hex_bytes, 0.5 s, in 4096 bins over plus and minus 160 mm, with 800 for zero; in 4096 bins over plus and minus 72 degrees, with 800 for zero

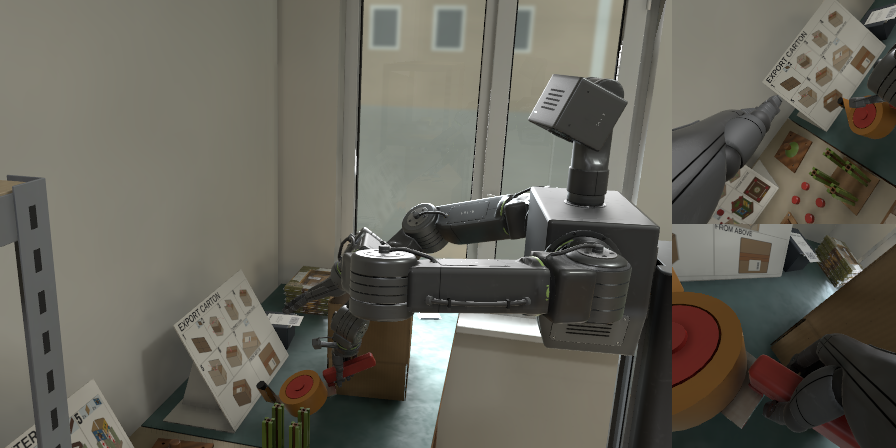R 25 801 1457, 2 99 -10, -11 10 99, 1, tips 14 27 105, 18 47 104, 4 34 95, -9 31 92, -18 35 85. L -9 544 1218, 0 100 0, 85 0 -53, 24, tips 46 -87 63, 23 -119 84, 3 -129 85, -15 -121 82, -33 -102 74. Base. Camera 1714, 1 26 96, 100 -2 0

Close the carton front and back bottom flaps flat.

93A7892E17B579155DFFF80080080080080080080080080080080080080080080080578E812829817800B577F47F57F9800800800800800800800800800805801810800800800
